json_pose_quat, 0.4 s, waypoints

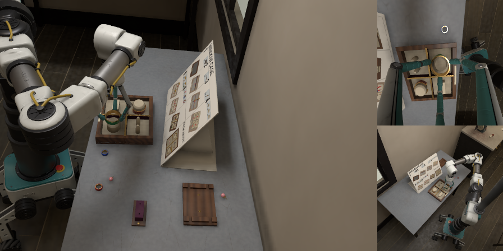R 306 -299 907, 0 0 -100, -61 79 0, 56, tips 0 -34 199, 30 17 199, -30 17 199. Base. Camera 124 -1174 1707, 36 64 -68, 92 -38 12
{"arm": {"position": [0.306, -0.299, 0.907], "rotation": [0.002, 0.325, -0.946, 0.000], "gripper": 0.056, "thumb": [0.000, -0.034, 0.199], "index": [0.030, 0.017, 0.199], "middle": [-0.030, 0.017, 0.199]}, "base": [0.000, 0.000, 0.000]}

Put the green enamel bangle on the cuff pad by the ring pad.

{"arm": {"position": [0.308, -0.293, 0.895], "rotation": [0.001, 0.321, -0.947, -0.001], "gripper": 0.041, "thumb": [0.000, -0.028, 0.198], "index": [0.019, 0.011, 0.197], "middle": [-0.020, 0.011, 0.197]}}
